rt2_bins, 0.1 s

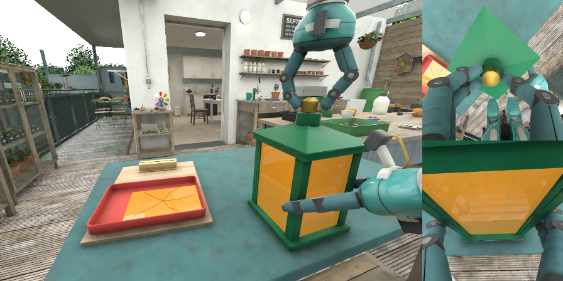R 540 3 87, 54 61 -58, 75 -66 0, 126, tips 0 -77 144, 12 77 145, -12 71 146. L 579 47 257, 1 0 -100, -13 -99 0, 30, tips 0 24 145, 12 -23 146, -12 -23 146. Base. Head 29 16. Camera 190 45 279, 84 46 -28, 48 -88 0

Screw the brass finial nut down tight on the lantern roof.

0 128 128 128 128 128 128 14 128 128 128 128 128 128 128 128 128 128 128 128 129 128 171 194 128 128 128 128 128 128 128 128 128 128 128 128 128 128
